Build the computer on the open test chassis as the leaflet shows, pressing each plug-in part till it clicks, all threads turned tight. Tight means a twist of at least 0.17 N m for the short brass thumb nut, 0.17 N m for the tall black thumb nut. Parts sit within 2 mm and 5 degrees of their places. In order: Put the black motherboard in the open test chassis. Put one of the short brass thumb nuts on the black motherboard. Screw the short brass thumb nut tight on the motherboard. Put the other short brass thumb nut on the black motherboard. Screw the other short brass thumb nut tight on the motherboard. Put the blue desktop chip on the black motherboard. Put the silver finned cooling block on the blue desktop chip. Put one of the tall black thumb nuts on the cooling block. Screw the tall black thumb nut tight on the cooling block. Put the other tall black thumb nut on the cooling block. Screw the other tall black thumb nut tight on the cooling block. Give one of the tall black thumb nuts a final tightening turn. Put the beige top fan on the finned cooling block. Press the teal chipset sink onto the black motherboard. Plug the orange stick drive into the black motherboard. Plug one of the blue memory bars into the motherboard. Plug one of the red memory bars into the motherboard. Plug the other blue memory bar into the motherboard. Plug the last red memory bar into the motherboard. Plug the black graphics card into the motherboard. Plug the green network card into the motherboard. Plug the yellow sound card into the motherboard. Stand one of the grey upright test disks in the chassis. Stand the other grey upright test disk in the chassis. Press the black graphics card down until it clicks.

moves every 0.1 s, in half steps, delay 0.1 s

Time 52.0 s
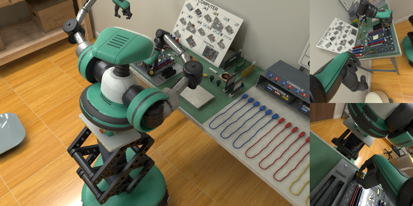C547 R490763559501600500422500438009t516531624i516563625m507545563r490543556l479541551e543716501 L448728645500600499406500534022t517479606i517428608m506456574r490459566l479461559e384714596

R508502503500618500500t500514496e573488415
R508500503501620502500e564474410
R505502502503620501500
R505500502503614501500e532436422
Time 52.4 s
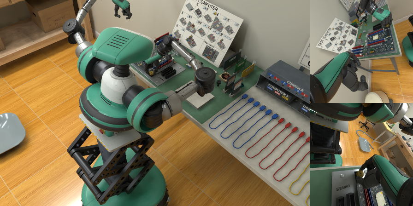C547 R491763559501600499401501514008t517532623i516565626m507545563r490543556l479541551e556710484 L448728645500600499406500534022t517479606i517428608m506456574r490459566l479461559e384714595

R504500500503604501500
R503500501503594501500e488400457
R503500501503584501500
R501500502503576501500e442376488
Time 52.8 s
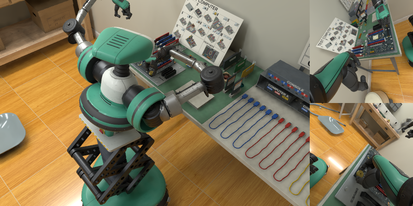C547 R490763558500600500439501579009t517531624i516564625m507545563r490543556l479541551e555692475 L448728645500600499406500534022t517479606i517428608m506456574r490459566l479461559e384713595

R500502500501572502500
R502502499500572500500e445428506
R502500499500576500500e480484516
R502500499500582500500e488506530
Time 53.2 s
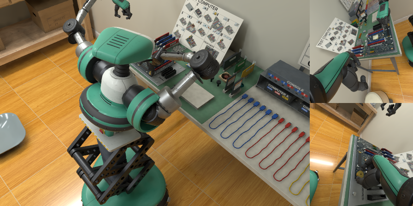C547 R490763558500600500487500599008t516531624i516563625m507545563r490543556l479541551e545677476 L448728645500600499406500534022t517479606i517428608m506456574r490459566l479461559e384714596

R500500500500592500500
R497502499500604500500e433476561
R497500499500594500500
R497500497500568500500
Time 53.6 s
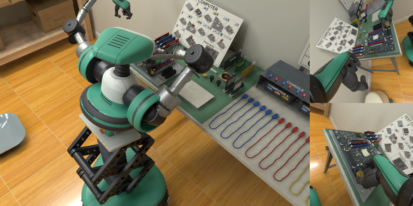C547 R490763559500600500551500586008t515531624i516563625m507545563r490543556l479541551e535674487 L448728645500600499406500534022t517479606i517428608m506456574r490459566l479461559e384714596

R497502497498548501500
R499502496498540501500
R497500497498538501500e485516529
R497500497500540500500e497530533
